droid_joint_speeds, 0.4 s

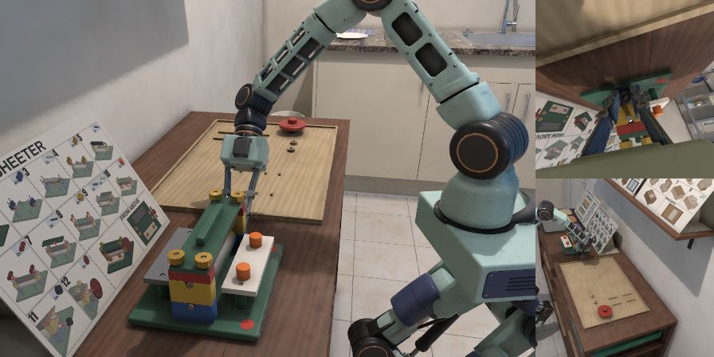R joints 50 40 21 102 36 59 -130, 500 -90 51, 21 68 -70, -96 29 0, 23. Torso joints 239. Base. Camera 503 747 548, -8 -90 -44, -100 9 -1

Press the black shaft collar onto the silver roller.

[-0.04, -0.01, 0.02, 0.03, 0.02, -0.05, 0.02, 0.91, 0.000, 0.000, 0.000, 0.000]
